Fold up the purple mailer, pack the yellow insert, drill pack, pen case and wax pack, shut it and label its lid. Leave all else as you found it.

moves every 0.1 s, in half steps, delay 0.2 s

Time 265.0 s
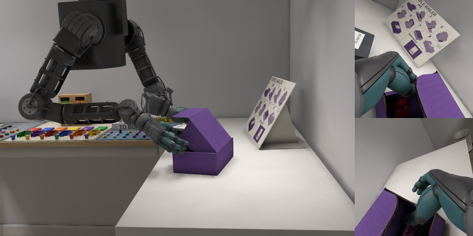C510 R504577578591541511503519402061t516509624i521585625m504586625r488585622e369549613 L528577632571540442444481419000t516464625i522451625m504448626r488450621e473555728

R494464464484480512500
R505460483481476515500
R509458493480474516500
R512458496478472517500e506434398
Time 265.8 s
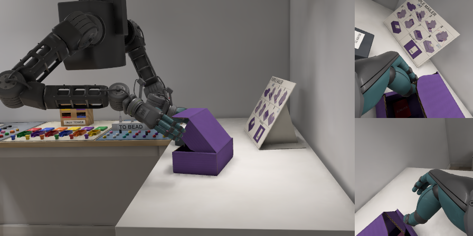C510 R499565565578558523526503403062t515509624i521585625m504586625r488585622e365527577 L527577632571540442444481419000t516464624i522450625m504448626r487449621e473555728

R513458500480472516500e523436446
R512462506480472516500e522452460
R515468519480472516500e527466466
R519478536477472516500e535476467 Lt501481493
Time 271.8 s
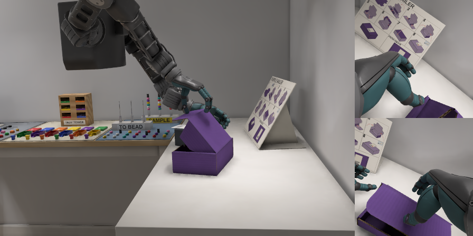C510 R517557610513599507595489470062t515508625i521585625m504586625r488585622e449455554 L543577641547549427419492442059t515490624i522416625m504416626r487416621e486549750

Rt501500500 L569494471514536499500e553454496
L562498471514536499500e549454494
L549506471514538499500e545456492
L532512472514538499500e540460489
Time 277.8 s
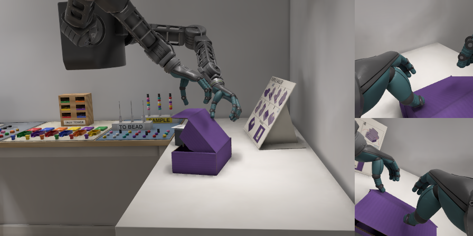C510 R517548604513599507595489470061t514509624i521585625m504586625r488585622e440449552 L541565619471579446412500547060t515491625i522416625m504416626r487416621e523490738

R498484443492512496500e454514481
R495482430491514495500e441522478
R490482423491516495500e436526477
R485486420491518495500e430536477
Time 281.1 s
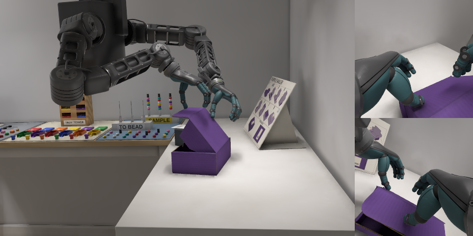C510 R516552608513599507595490469061t514509624i521585625m504586625r488585622e416527555 L541565619471579446412500547059t515490624i522416625m504416626r487416621e523490738

R494514505t501499500 L510506497500496500500
R498506501 L521514494498494501500t499500500
L537532488t500499500e496518475
L550550486500496500500e493522457
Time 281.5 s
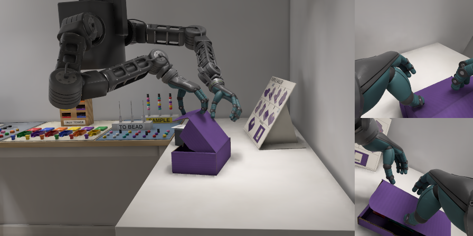C510 R514558610513599507594490468061t514509624i521585625m504586625r488585622e415529556 L541566619471579446412500547060t515491624i522416625m504416626r487416621e523491738

L560564483e489526442
L559572481e483530434
L549574484e479534435
L536570487e477540439
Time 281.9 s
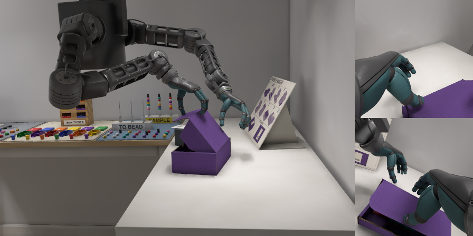C510 R514558610513599507594490468062t515509624i521585625m504586625r488585622e415529557 L551575616473579445410500544059t515490624i522416625m504416626r487416621e522495731

L517562492e477542462
L501550494e481538479
L493534498e488532494
L494520499e493522501
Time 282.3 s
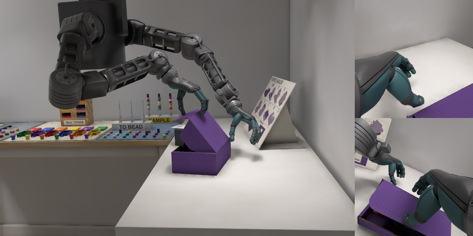C510 R514558610513599507594490468062t515508624i521585625m504586625r488585622e415529557 L558589613473579445410500544059t515490624i522416625m504416626r487416621e518502719

Le498510504
Rt501500501
Lt500501500
Lt501502500
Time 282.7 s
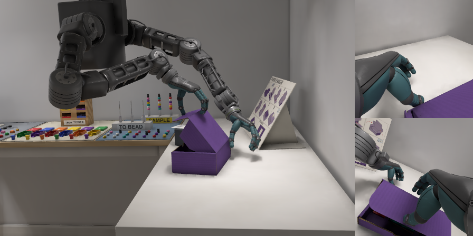C510 R514558610513599507594490468062t515508624i521585625m504586625r488585622e414529557 L557593613473579445410500544058t515489625i522416625m504416626r487416621e516506718

hold
R500504500
R498510501
R496520501
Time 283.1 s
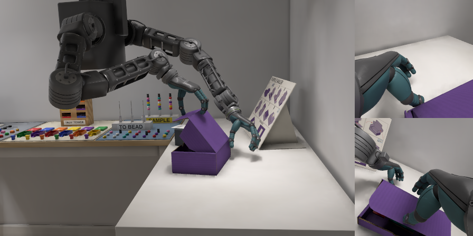C510 R514558610513599507594490468062t515508625i521585625m504586625r488585622e415529556 L557593613473579445410500544059t515490625i522416625m504416626r487416621e516506718

R491532502499500496500t500501499
R491542502498502494500
R493546501497502493500 Lt500502500
R497546500497500490500t499500500
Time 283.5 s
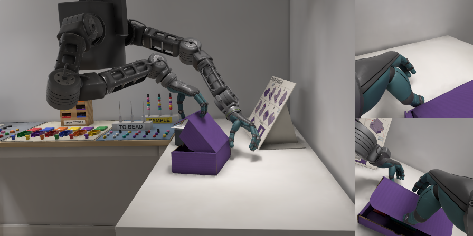C510 R513562610515599506594488468061t516509625i521585625m504586625r488585622e413529557 L557593613473579445410500544059t515490625i522416625m504416626r487416621e516506718

R499546498497500487500m500499501e477504506
R503546498496502485500t499503500e479508509
R507544497494502487500i500499500m500499500 Lt500502499
R507542497496502488500t500509500i500496500m500498500
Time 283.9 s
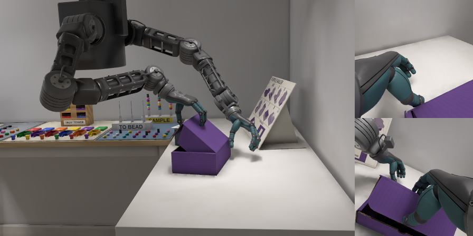C510 R513570610522597504593481467066t516505624i521585625m504586625r488586622e408531558 L557593613473579445410500544059t515490625i522416625m504416626r487416621e516506718

R507538497497502490500t500511500
R503534498498502491500r500499500
R499532498498502494500m500497500
R494530499498500497500 Lt500504500
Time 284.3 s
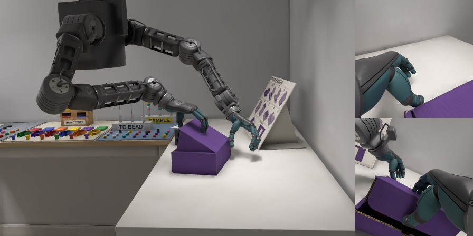C510 R515577609531595501590471467064t515505624i521583625m504587625r488586622e405533561 L557593613473579445410500544058t515489624i522416625m504416626r487416621e516506718

R497524500499500498500r500499500
R499518498
R500512500501502502500t501508500
Rt501506500i500501500m500499500
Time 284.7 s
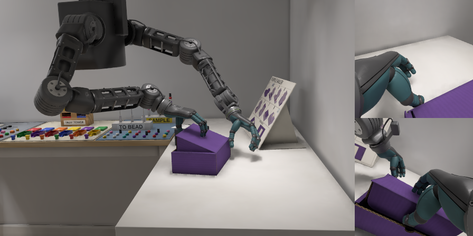C510 R514581610534594499589467468062t515506624i521582625m504586625r488585622e403535562 L557593613473579445410500544059t515490624i522416625m504416626r487416621e516506718

Rt501505500i500502500
Rm500499501 Lt499504501
Rt501505500
R502506499t501507501i500499501m500498501
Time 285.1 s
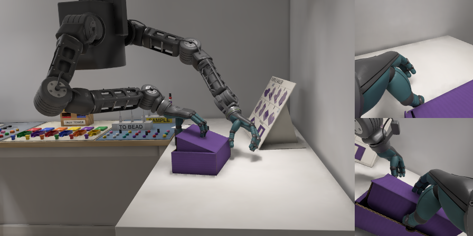C510 R514581610535594499588467467064t515506624i521583625m504587624r488585621e402535563 L557593613473579445410500544059t515490624i522416625m504416626r487416621e516506718

R500500500500500500500t501509500i500498500m500496500 Lt500503500
Ri500498500
Lt500502499
hold
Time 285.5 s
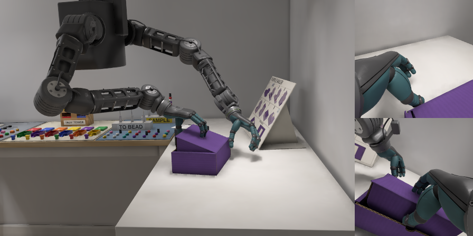C510 R514581610535594498588466468064t515506624i521584625m504587625r488585621e402535563 L557593613473579445410500544060t515491625i522416625m504416626r487416621e516506718

R500500500500500500500
hold
hold
hold
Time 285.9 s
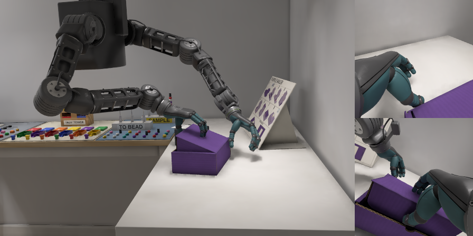C510 R514581610535594498588466468063t515507624i521584625m504587625r488585621e402535563 L557593613473579445410500544059t515490624i522416625m504416626r487416621e516506718

R500502500t502507500
R500506500t501503500i500499500m500498500
R502508499501502502500t500499500i500501500m500501500r500501500
R500510500500502503500t500498500i500503500m500503500r500503500 Lt501502500
R497508502498502501500t500497500i500505500m500505500r500505500
R494506502494500499500t500491500i500514500m500512500r500511500
R493508503495500497500t500490500m500508500r500510500
